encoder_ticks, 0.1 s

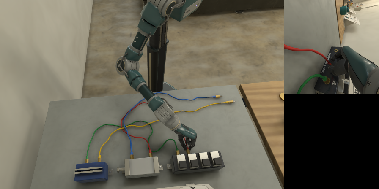R joints -11 36 15 94 -120 41 97, 496 -433 47, 51 -43 -75, 65 76 1, 0, tips 18 38 124, 17 58 125, 6 45 62, -10 43 56, -22 42 51. Torso joints 842. Base. Camera 535 -727 910, -40 35 -85, 70 71 -4
1920,2458,2219,3117,679,2509,3148,0,18,38,124,17,58,125,6,45,62,-10,43,56,-22,42,51,842,0,0,2048

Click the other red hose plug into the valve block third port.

1919,2454,2222,3116,670,2500,3147,0,18,63,113,21,32,113,6,45,63,-10,43,56,-21,41,51,842,0,0,2048
